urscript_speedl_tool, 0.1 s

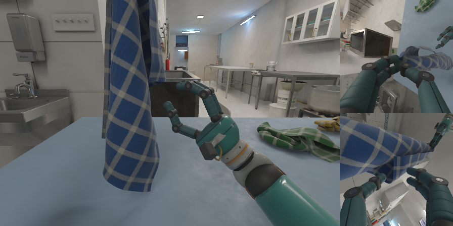R 16 74 351, -69 -60 40, 52 -80 -30, 41, tips 0 -30 146, 12 28 147, -12 29 147. L -84 -242 355, 27 66 70, 10 71 -70, 0, tips 0 5 144, 12 -2 146, -12 1 145. Base. Head 0 17. Camera 1090, 0 30 95, 100 0 0

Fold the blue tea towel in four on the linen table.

speedl(in_tool([0.026, 0.000, 0.048, 0.00, 0.00, 0.00]), a=5) # right
rq_move(172) # right
set_thumb([0.000, 0.000, 0.000]) # right
set_index([0.000, 0.000, 0.000]) # right
set_middle([0.000, 0.000, 0.000]) # right
speedl(in_tool([0.000, 0.000, 0.000, 0.00, 0.00, 0.00]), a=5) # left
rq_move(255) # left
set_thumb([0.000, 0.000, 0.000]) # left
set_index([0.000, 0.000, 0.000]) # left
set_middle([0.000, 0.000, 0.000]) # left
set_base([0.000, 0.000, 0.00])
set_head([0.00, 0.00])
